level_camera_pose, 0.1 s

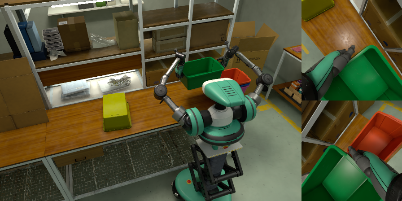R 517 1038 1655, -83 55 0, 47 72 51, 0, tips 63 96 80, 23 73 97, 5 77 102, -13 70 97, -31 61 86. L 256 1046 1578, 67 63 39, 68 -74 3, 0, tips 63 -96 79, 23 -74 98, 5 -78 104, -13 -73 99, -31 -62 86. Base. Camera 1401, -2 65 76, 100 3 0
R629760664417555500547572551000t500500500i500500500m500500500r500500500l500500500 L564762644567563539568426503000t500500500i500500500m500500500r500500500l500500500 B500500500

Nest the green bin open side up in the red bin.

R629760664416555499547572551000t499500500i500499501m500498501r500499500 L566761645567563539567426503000t499499500i500501500m500502500r500502500 B500451500
